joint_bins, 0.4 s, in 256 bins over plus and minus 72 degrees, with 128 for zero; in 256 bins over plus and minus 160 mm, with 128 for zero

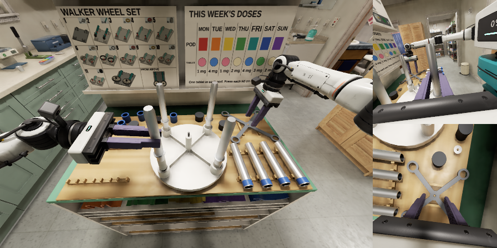R joints 89 35 -94 43 -80 85 -81, 617 -344 64, 0 12 -99, 100 -1 0, 60. L joints 53 70 -63 120 -25 43 -83, 376 63 230, 1 -99 -14, -100 -1 0, 24. Torso joints 379. Base. Head -3 44. Camera 152 -4 492, 72 -3 -69, -5 -100 0

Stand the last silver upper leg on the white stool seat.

128 128 128 128 128 128 128 120 121 126 127 125 128 128 119 0 128 128 128 128 128 128
